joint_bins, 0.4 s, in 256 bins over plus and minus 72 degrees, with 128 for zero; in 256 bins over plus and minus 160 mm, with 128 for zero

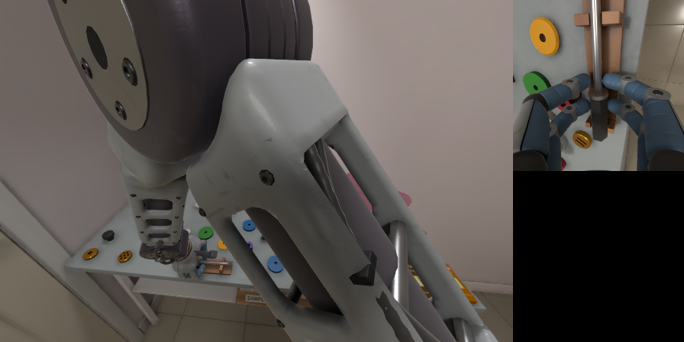R joints -60 36 118 132 -23 103, 627 419 810, 34 0 -94, -94 -2 -34, 13, tips 18 -16 144, 18 13 143, -18 18 145, -18 -18 145. Torso joints 366. Base. Camera 317 198 1360, 85 8 -52, 9 -100 0

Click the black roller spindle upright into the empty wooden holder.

128 128 128 128 128 128 32 128 135 128 128 121 128 128 114 124 128 141 125 128 128 128 128
